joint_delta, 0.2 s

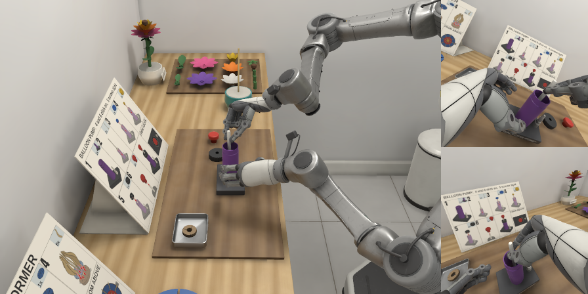R joints 65 38 -83 107 14 -72 147, 700 3 172, 36 54 -76, 84 -55 0, 0, tips 17 41 134, 17 62 135, 7 49 68, -11 46 61. L joints 28 36 -55 106 -14 -48 136, 669 66 113, 43 -74 -52, -86 -51 0, 71, tips 11 -7 134, 25 -95 136, 6 -95 135, -11 -96 131. Torso joints 723. Base. Camera 569 1084 906, 12 -81 -58, -99 -14 -2

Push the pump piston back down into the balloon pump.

R498499499497500502500500t500503499i500496499m500500501r500500500 L501491504488496519501501t500500500i500500500m500500500r500500500 B500500500
